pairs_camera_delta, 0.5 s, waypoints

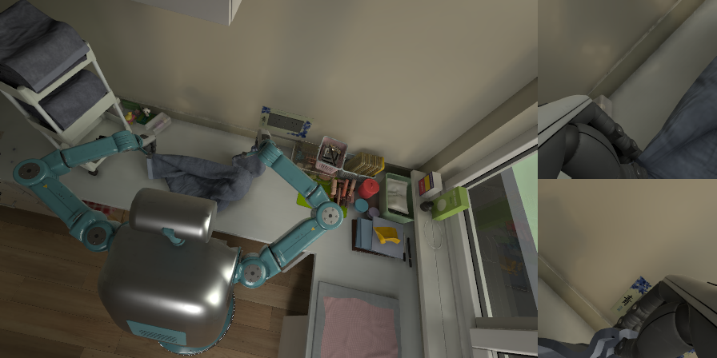R -44 -140 1111, -23 24 94, 9 -96 26, 2, tips 10 39 124, 23 51 126, 5 61 123. L -522 -121 1193, -16 50 85, -22 82 -53, 2, tips 14 -30 125, 21 -47 125, 5 -47 125. Camera 1928, 15 -46 -88

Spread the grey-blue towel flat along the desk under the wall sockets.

R: position x=+21 y=-55 z=-59 rotation rx=+5.4 ry=+7.8 rz=+19.1 grip=-2 thumb thumb_x=+9 thumb_y=+27 thumb_z=-12 index index_x=-5 index_y=-22 index_z=-11 middle middle_x=+0 middle_y=-3 middle_z=-1 | L: position x=-2 y=-5 z=-31 rotation rx=+3.3 ry=+0.5 rz=-0.7 grip=-2 thumb thumb_x=+4 thumb_y=-32 thumb_z=-12 index index_x=-3 index_y=+19 index_z=-9 middle middle_x=+0 middle_y=+9 middle_z=-5
